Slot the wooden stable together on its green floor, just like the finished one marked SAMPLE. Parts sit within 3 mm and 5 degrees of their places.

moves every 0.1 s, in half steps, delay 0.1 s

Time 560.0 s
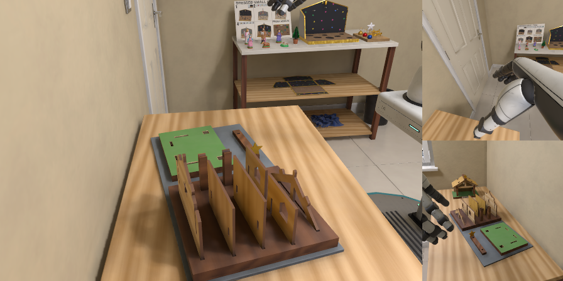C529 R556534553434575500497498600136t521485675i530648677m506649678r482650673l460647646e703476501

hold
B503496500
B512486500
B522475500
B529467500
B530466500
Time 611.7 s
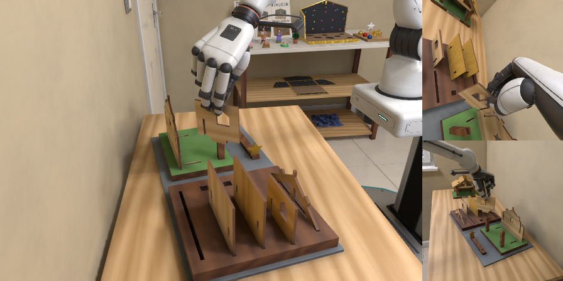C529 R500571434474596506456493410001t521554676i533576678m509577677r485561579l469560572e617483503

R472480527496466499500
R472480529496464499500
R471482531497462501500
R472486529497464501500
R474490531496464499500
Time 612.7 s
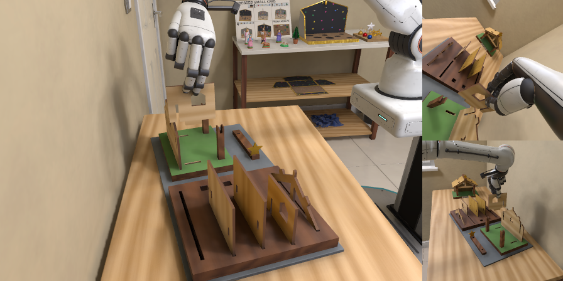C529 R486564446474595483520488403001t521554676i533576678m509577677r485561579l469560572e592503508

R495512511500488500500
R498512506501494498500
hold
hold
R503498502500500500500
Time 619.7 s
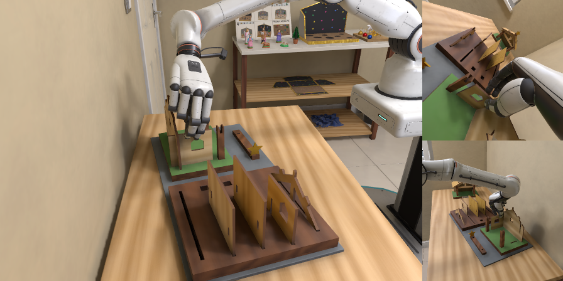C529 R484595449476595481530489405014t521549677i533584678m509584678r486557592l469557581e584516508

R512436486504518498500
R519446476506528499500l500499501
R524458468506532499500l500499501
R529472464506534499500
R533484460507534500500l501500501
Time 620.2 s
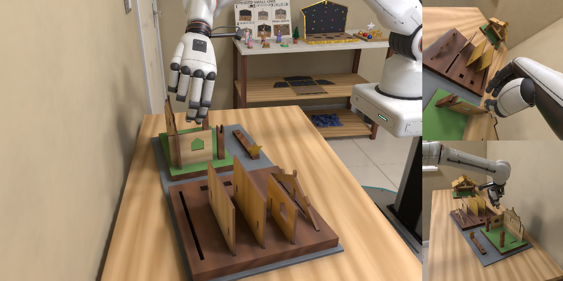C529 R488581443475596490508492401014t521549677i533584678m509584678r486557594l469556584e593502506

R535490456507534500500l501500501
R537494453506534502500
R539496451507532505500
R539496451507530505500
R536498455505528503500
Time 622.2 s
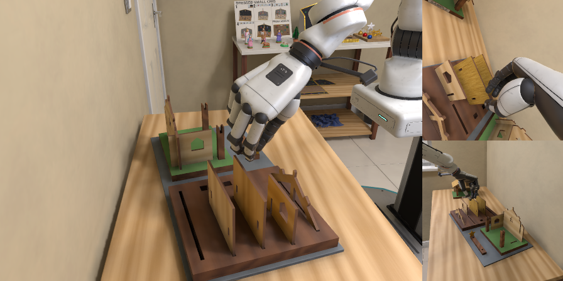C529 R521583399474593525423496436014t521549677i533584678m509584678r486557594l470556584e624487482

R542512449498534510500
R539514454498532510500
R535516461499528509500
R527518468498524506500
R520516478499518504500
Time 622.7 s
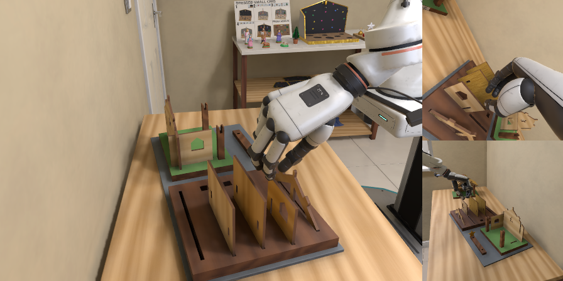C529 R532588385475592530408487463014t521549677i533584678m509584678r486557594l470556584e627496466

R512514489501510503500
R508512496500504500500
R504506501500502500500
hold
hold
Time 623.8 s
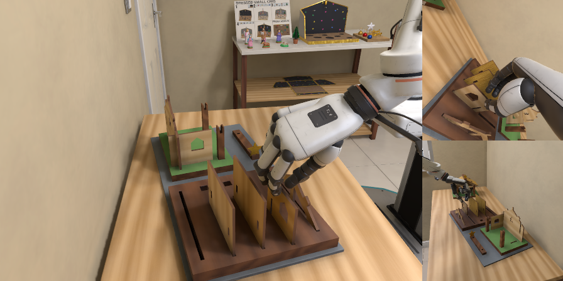C529 R533594383476592531406486468014t521549677i533584678m509584678r486557594l470556584e627501462

R502522501t500503500i500497500m500497500
R503516502t500505500i500495500m500495500
R503508502t500505500i500495500m500495500
Rt500505500i500495500m500495500
R501498503t500505500i500495500m500495500
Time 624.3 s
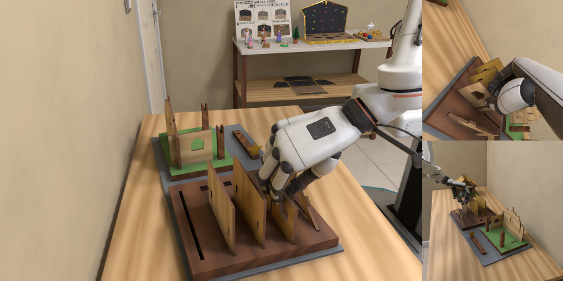C529 R533599383476592531406486468004t521554677i534579678m509579678r486557594l470556584e626503461

Rt501500500m500499500
Rt501506497i499497498m500498498r500500499l500500499
Rt502512496i499496498m500495497r500500496l500500496
R502498501t502517494i499494497m499493496l501501496
R502490501r500500496l501501496
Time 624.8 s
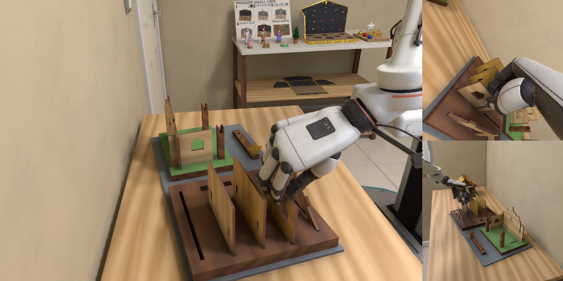C529 R533599383476592531406486468002t521555676i534578678m509578678r486557592l469556582e626503461

R502482501r500500496l501501496
R502470501r500500496
R502464501m500493497r500501496l500501497
R501468503r500501496l500501497
R501476503501500498500
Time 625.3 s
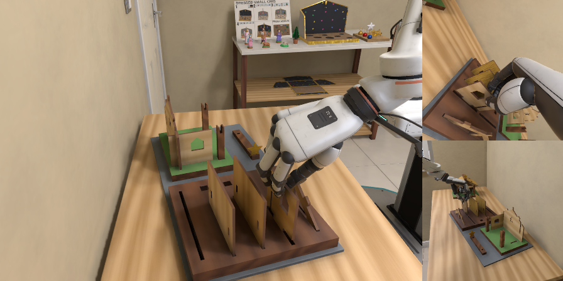C529 R533594383476592531406486468001t521555676i534578678m509578678r486557585l470558576e627501462

R501486503r500501496l500501497
hold
R503496502
Ri498493497r499502498l500501499
hold
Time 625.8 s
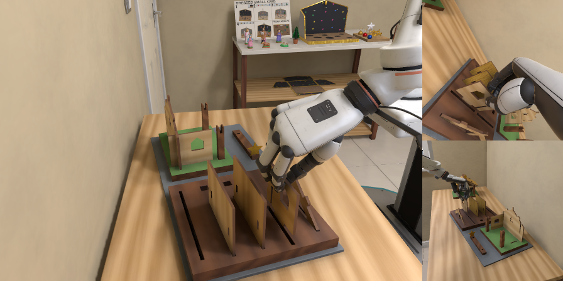C529 R533591383476592532406487468001t521555676i534578678m509578678r486558581l469559573e627500463

R498492506
R496484512500496500500i498493498r500502499
R491476523501490498500
R483474535501484498500
R471470553501480496500
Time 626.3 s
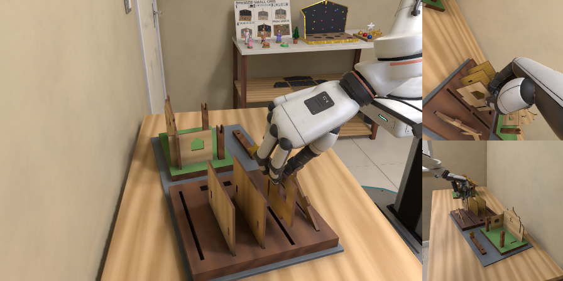C529 R531588387475592531408487463001t521555676i533578678m509578678r486561579l469560572e627497466

R465468568502474494500
R459464581502472494500
R456466584502472494500
R455466586502472494500
R458466582501474496500t501514495
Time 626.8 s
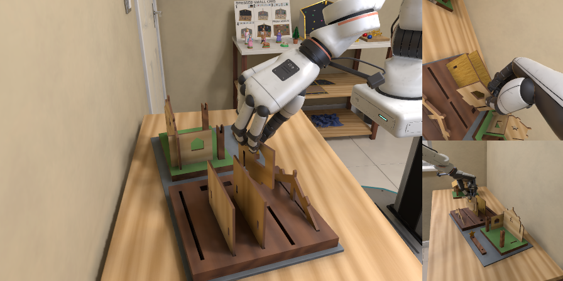C529 R520580406472592527420493440001t521555676i533578678m509578678r486561579l469560572e627486482

R460468575501478496500
R463472567501482496500
R470478557499484497500
R471478556499484497500
R475480553499486497500
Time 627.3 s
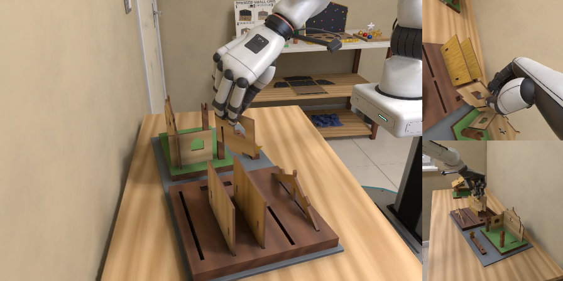C529 R510573424470593522433496426001t521555676i533578678m509578678r486561579l469560572e627480495

R476480549499488497500
R476482549499486497500
R476482549499486497500
R475480551498486499500
R474478552498484499500
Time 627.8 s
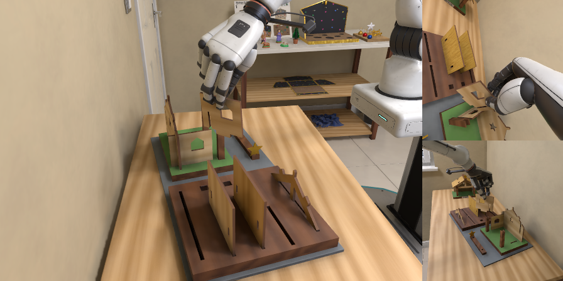C529 R502568438469593517445497416001t521555676i533578678m509578678r486561579l469560572e625479503

R470478557498482499500
R471480560498482499500
R467480565498480499500
R464476570497476498500
R462476576497474498500
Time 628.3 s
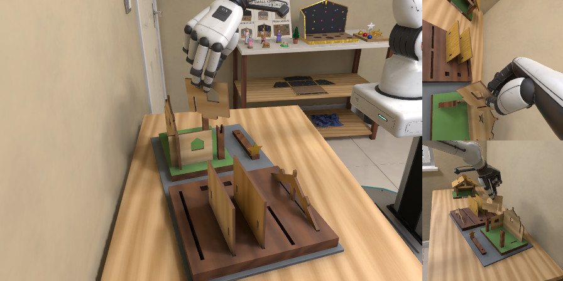C529 R494563453467594511460496408001t521555676i533578678m509578678r486561579l469560572e621480508

R459476581496470499500
R456478581494468501500
R456482581494466501500
R459490576496464502500
R462496569496464502500
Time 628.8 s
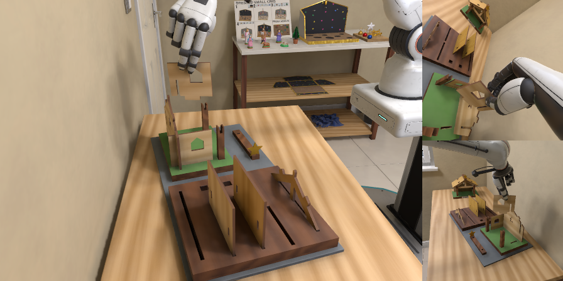C529 R483557473464593496490492401001t521555676i533578678m509578678r486561579l469560572e608487516

R467502562496466502500
R469510556496466502500
R473520547496468502500
R477530537499472502500
R487536525500480500500
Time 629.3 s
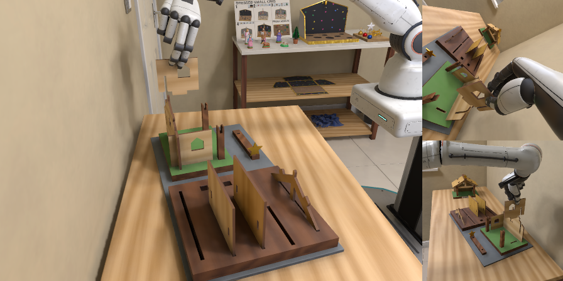C529 R474559487464591480522488403001t521555676i533578678m509578678r486561579l469560572e589506525

R494538515500486500500
R497532508500492500500
R501522503
R502510501
R503502499
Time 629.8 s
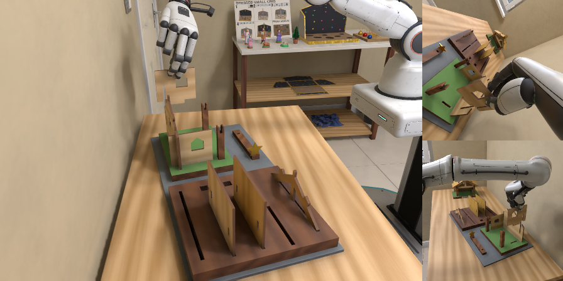C529 R471567490466591476532488406001t521555676i533578678m509578678r486561579l469560572e581519527

hold
hold
R502498501501500498500
R502502501502498497500
R503508499502498497500
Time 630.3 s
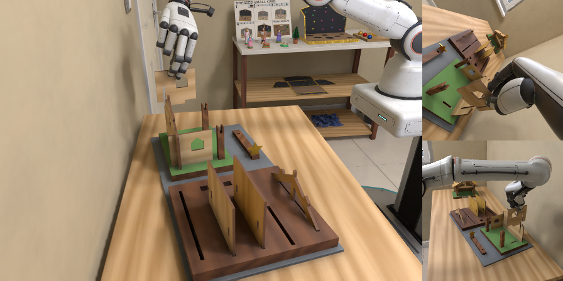C529 R472568490467591477532488406001t521555676i533578678m509578678r486561579l469560572e581520527

R503512499
R503516499
R503522499
R503534499
R502544501
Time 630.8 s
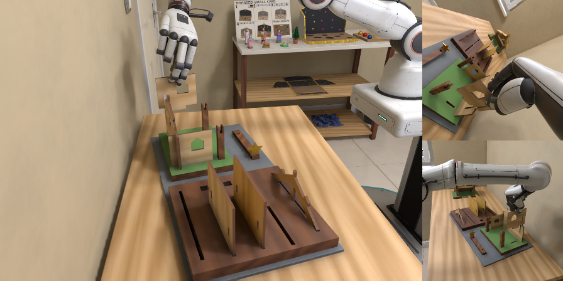C529 R472573490468592478532488406001t521555676i533578678m509578678r486561579l469560572e580522527

R502546501
R502542501t500514496
R503530502
R504516501
R503506499
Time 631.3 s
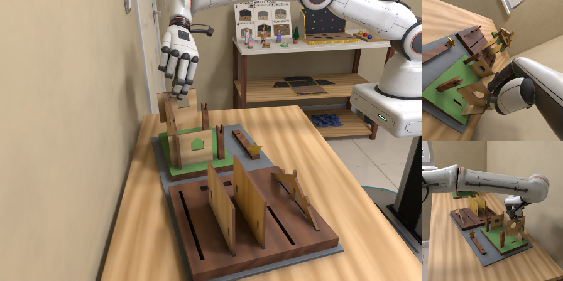C529 R471584490468592478532488406001t521555676i533577678m509578678r486561579l469560572e579522527

R503500499
hold
hold
hold
R502498501501500498500
R502502501
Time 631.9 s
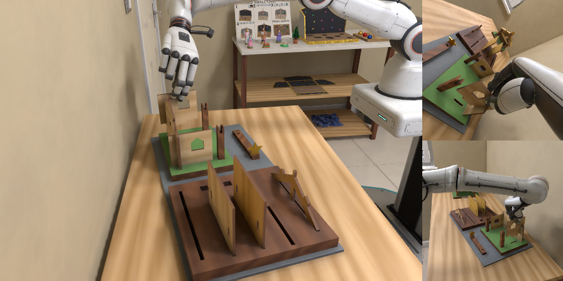C529 R471585490468592478532488406001t521555677i533578678m509578678r486561579l469560572e580522527

R503504499
R503506499502502501500
R503506499
R502508501
R502508501
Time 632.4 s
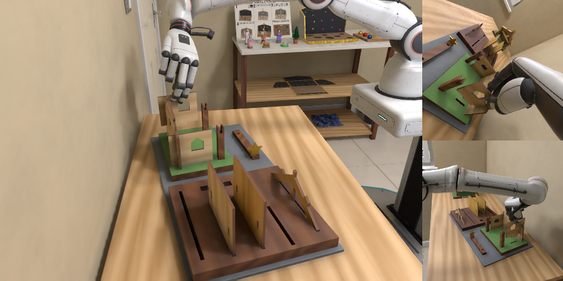C529 R471587490468592479531489406001t521555677i533577678m509578678r486561579l469560572e579522526

R502508501
R503508499
R503508499
R503508499
R503510502
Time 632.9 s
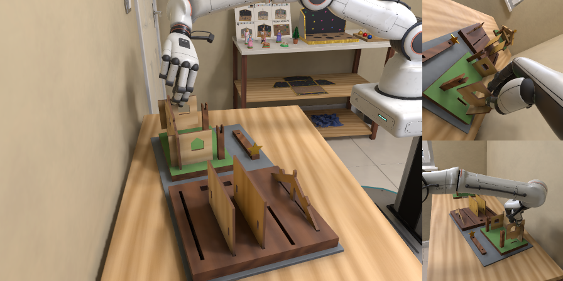C529 R471590490468592479531489406001t521555677i533577678m509578678r486561579l469560572e579522526

R503510502
R502508501
R502508501
R503510499
R503510499
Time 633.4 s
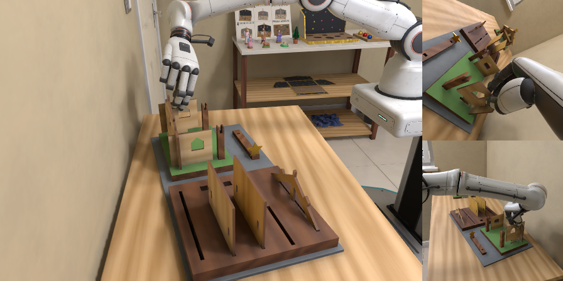C529 R471593490468592479531489406001t521555677i533577678m509578678r486561579l469560572e579523526

R502508501
R502508501
R502508501
R503508499
R503508499
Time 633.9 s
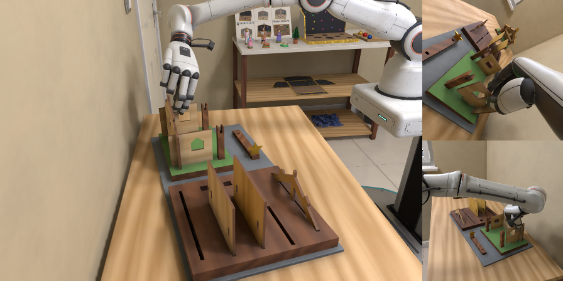C529 R471596490468592479531489406001t521555677i533577678m509578678r486561579l469560572e579524526

R503508499
R502508501
R502508501
R502506501
hold
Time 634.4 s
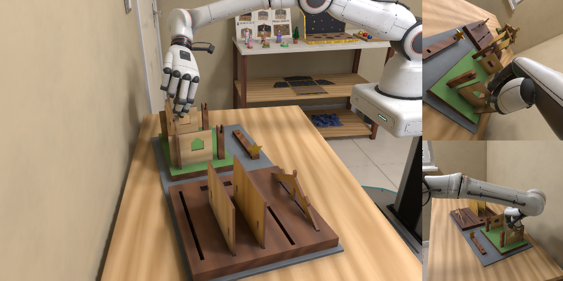C529 R471599490468592479531489406001t521555676i533577678m509578678r486561579l469560572e578525527

hold
Rt501510497i499495498m499495498
Rt500503499i500498499m500498499
R502502501501500498500t500499500i500501500m500501500
Rt500499500i500501500m500501500
Rt500498500i500502500m500502500
R503498499t500498500i500502500m500502500
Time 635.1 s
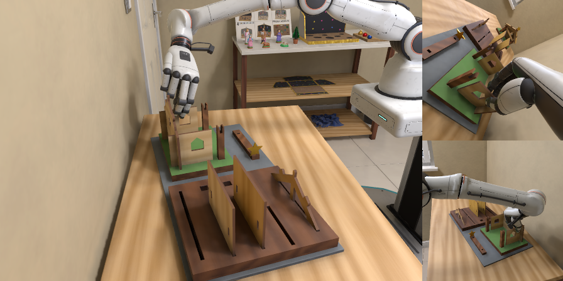C529 R471599490469593479531489406004t520554677i533579678m509579678r486561579l469560572e578526526

Rt500495500i500505500m500505500r500499502l500499502
Rt501496500l500500504
Rt501497500r500497508l500498505
R502496501r500498505l502497508
R502486501r500496506l501498505
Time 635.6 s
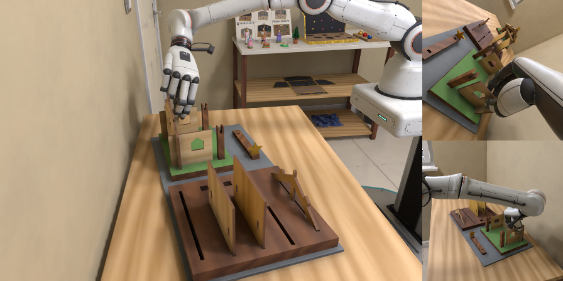C529 R471599490469593479531489406014t521549677i533584678m509585678r486559583l468559576e578525526

R503474499t500499500i500501500r500498505
R506456499501506498500l500500502
R509446497502514497500r500500503
R518450488505524493500r500501502l501500502
R526466477507530493500r500501502l501499502
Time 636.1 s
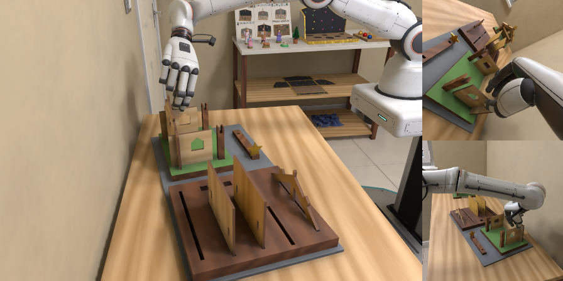C529 R472590489469594483524490403016t521548677i533585678m509585678r486556591l469556583e583515525

R534476465510534492500r500501502
R540482457512536494500
R546488447511536495500
R550494442509534497500
R556496434508534498500
